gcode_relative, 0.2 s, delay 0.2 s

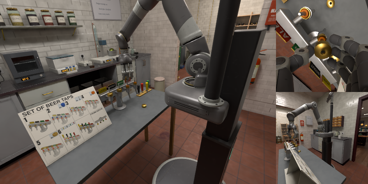R 581 50 1085, 0 0 -100, -87 50 0, 35, tips 0 -28 175, 30 24 177, 0 30 178, -30 25 177. Base. Camera -190 668 1392, 66 -62 -42, -70 -71 -6

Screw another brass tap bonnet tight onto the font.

G91 G1 X1.0 Y0.0 Z-9.0 A0.0 B0.0 C0.0 S20.4
